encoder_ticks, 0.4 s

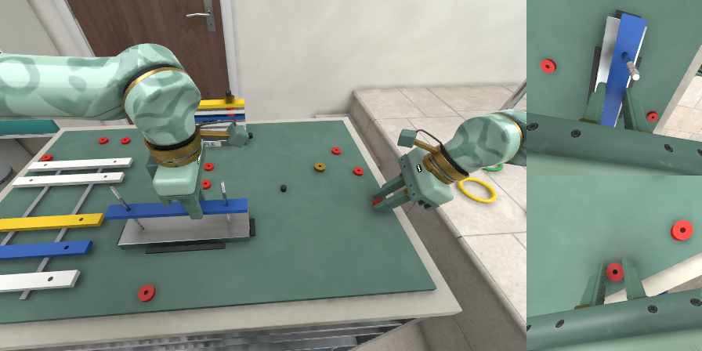R joints 121 73 -124 115 -87 60 -61, 456 -281 29, 13 46 -88, 97 -25 1, 24. L joints 115 31 -99 116 -109 100 -38, 419 95 98, -1 0 -100, -100 0 1, 24. Torso joints 269. Base. Head -4 46. Camera 174 -6 424, 69 -5 -73, -7 -100 0
3424,2876,632,3352,1055,2736,1356,24,3360,2399,919,3366,805,3187,1621,24,269,0,0,2048,2004,2577

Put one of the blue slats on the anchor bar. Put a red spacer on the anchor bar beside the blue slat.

3424,2876,632,3352,1055,2736,1356,18,3297,2394,882,3379,737,3129,1671,15,269,0,0,2048,2004,2577
